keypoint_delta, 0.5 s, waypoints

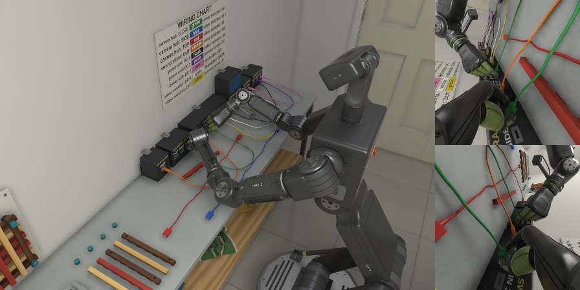R -42 1019 1421, -57 75 33, -50 0 -86, 6, tips 17 32 124, 15 62 126, 7 45 63, -10 44 55, -22 42 51. L -129 1019 1282, -58 74 35, -55 -4 -84, 6, tips 17 -32 124, 18 -62 126, 7 -45 62, -10 -43 56, -22 -42 51. Base. Camera 1911, -1 62 78, 100 1 0

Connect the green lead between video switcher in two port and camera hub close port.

R495500503497498496502498507t501528489i505472488m500500499r500500500l500500500 L494501502502499506495498496t500472488i503528487m500500500r500501501l501501501 B500500500
